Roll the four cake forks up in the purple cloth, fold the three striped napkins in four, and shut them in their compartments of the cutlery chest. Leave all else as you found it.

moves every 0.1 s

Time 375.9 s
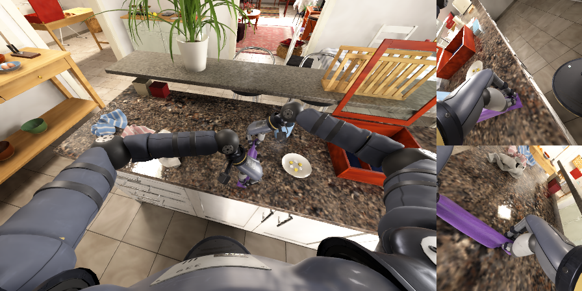C552 R541633357504600498406504534000t516536625i525549625m506547626r490543556l478542551e615578294 L528633309494600502404493526000t513467626i523455624m506452626r490457556l478459551e429581309 E494552

R511500497499501496500 L511500497498501495500
R512500497498502496500 L510500497499501496500
R510500498499502497500 L508500497499501497500
R507500498500501498500 L506500498499500497500
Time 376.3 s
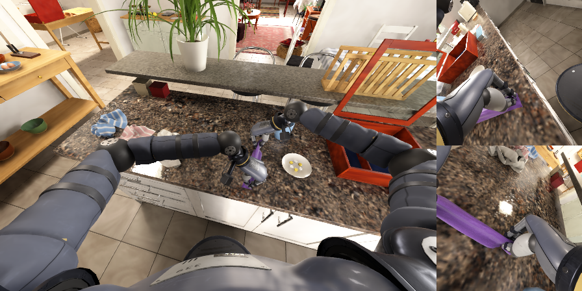C552 R546633356509600496407509536000t516536625i525549625m506547626r490543556l478542551e617576292 L532633308499600500404499527000t513467626i523455624m506452626r490457556l478459551e431584308 E494552

L504500499
hold
R500500500
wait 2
Rt501521492i496493497m499494495r500499502l501500501 Lt505474490i499504498m500508494r500501502l500501501
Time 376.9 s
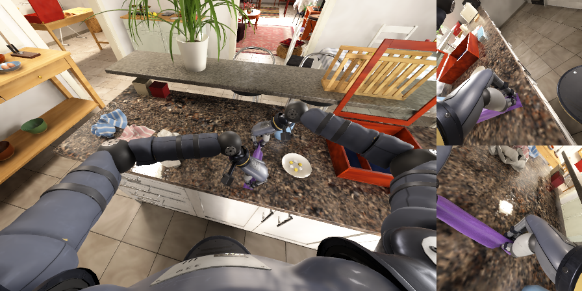C552 R546633355509600496407510536000t516536625i525549625m506547626r490543556l478542551e618576292 L533633308500600500404500527000t513467626i523455624m506452626r490457556l478459551e431584308 E494552

Rt499504497i499506500m500508498r500498507l501499503 Lt503492497i501490502m501493498r500501503l501502506
Rt499492499i500515501m501518500r500498506l501498507 Lt502505499i501481502m500482500r500502508l501502505
Rt499489500i500513499m501518500l500498504 Lt501508499i500481500m499484499r500501505
Rt499487501i499515499m501514501r500500502 Lt501512500i499484499m499486500l500500502
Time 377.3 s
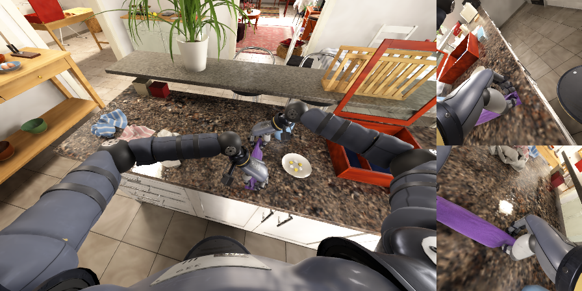C552 R546633355509600496407510536018t515530624i525562625m506564625r490540562l478540556e618576292 L533633308500600500404500527019t515470624i524436626m507435625r490459563l479461556e431584308 E494552

Rt499494501i499507499m500505500r500500502l500500502 Lt500505500i500494499m500496499r500500502l500500502
Rt500499500i499503500 Li500499500
Rt500501500m500499500r500500502 Li500502500m500502500r500500502l501500502
Rr500500502l500500502 Lr500500502
Li500501500l501500502
Rl501500501 Lr500501501l500500501
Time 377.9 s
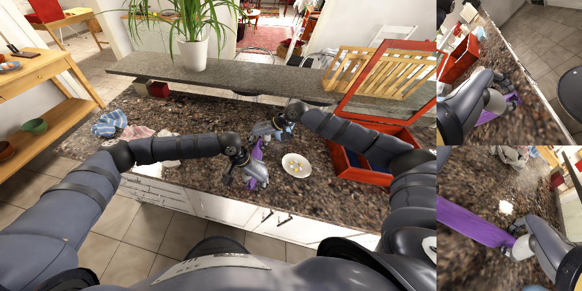C552 R546633355509600496407510536024t515527624i523567625m506567625r490540565l478540559e618576292 L533633308500600500404500527024t515473624i524434625m506434625r490459566l479461560e431584308 E494552

Rr500500501l501499500
hold
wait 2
R500496500 L500491500
R500491500 L499480500
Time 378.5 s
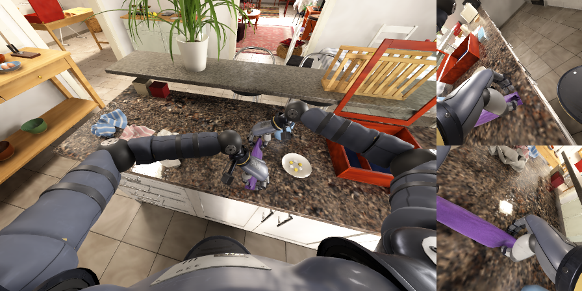C552 R546632355509600496407510536024t515527624i523567625m506567625r490540566l479539559e618576292 L533630308500600500404500527024t515473624i524434625m506434625r490460566l479461560e431584308 E494552

R500485500 L497469500
R500482499 L493463500
R500481500 L482466503500494499500
R499481500 L469475505500488499500
